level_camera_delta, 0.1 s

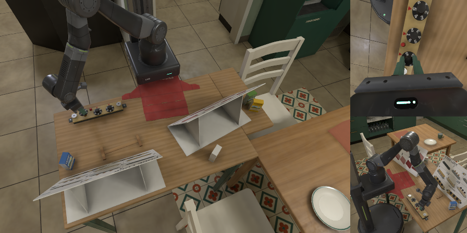R -429 903 599, 14 98 12, 63 0 -77, 20. Base. Camera 1770, 4 84 54, 100 -4 0

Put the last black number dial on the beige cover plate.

R499506500500500501480 B500500500
